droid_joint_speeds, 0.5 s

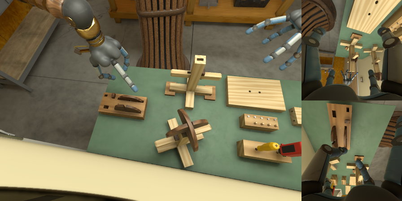R joints 58 84 -101 118 81 -75 -67, 598 -215 256, 5 13 -99, -63 77 8, 45, tips 0 -32 179, 146 0 158, 0 33 179, -143 0 160. L joints 94 61 -86 109 -84 89 68, 530 442 268, 10 -57 -82, 60 69 -41, 195, tips 0 110 179, 110 0 178, 0 -110 178, -109 0 179. Torso joints 468. Base. Camera 990 -24 802, -41 -7 -91, 1 100 -8

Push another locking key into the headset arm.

[0.20, -0.11, -0.17, -0.19, -0.01, 0.24, -1.09, 0.77, 0.000, 0.000, 0.000, 0.000, 0.000, 0.000, 0.000, 0.000, 0.000, 0.000, 0.000, 0.000, 0.00, 0.00, 0.00, 0.00, 0.00, 0.00, 0.00, 0.00, 0.000, 0.000, 0.000, 0.000, 0.000, 0.000, 0.000, 0.000, 0.000, 0.000, 0.000, 0.000, 0.000, 0.000, 0.000, 0.000]
